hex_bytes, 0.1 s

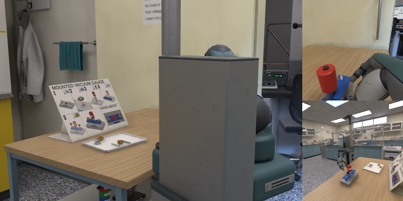R 175 354 1663, -52 71 48, 62 -7 78, 24, tips 15 20 125, 15 74 126, 6 43 74. Base. Camera 455, 0 16 99, 100 1 0

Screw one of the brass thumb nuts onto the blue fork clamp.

7EE77E7EB82F78B7ABC9C8128287F38087C87F4800800800800800800
